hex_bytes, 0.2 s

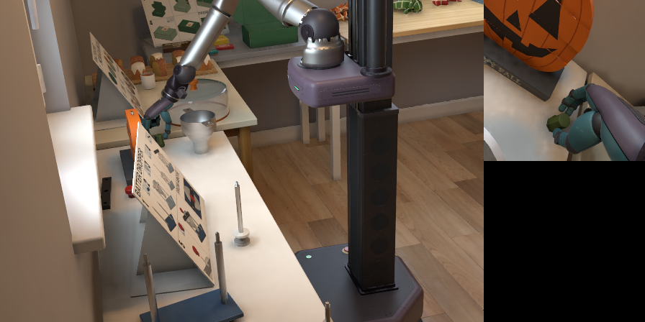R -349 873 2130, 0 100 0, -97 0 -23, 30, tips 16 27 123, 24 72 125, 6 71 124, -10 40 65, -21 40 58. Base. Camera 1668, -3 42 91, 100 8 0

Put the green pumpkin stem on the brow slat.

8017FE8078008008009427F67B080F80C81580D80082280C7FD7FF80C7FE7FC80C800800800
